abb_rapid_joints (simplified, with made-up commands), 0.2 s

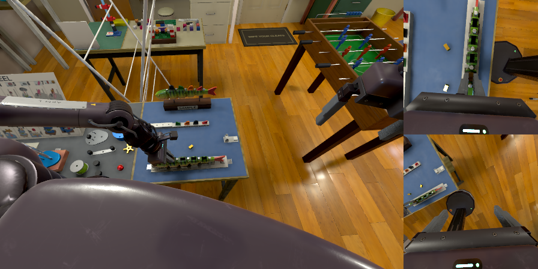R joints -17 139 44 121 -75 47 154, 386 -218 1229, 0 0 -100, 0 -100 0, 110. L joints 87 78 -122 129 -44 -14 -118, 322 220 889, 11 -29 -95, -93 -37 0, 10. Torso joints 804. Base. Head 18 59. Camera 119 21 1499, 49 16 -86, 30 -95 0
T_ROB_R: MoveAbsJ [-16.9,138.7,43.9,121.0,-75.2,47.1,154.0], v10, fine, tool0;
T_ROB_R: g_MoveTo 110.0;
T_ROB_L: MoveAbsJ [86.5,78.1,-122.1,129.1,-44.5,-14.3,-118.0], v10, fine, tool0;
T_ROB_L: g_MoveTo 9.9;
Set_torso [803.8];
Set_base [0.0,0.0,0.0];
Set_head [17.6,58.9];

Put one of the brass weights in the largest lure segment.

T_ROB_L: MoveAbsJ [86.5,78.1,-122.1,129.1,-44.5,-14.2,-118.1], v10, fine, tool0;
T_ROB_L: g_MoveTo 19.9;
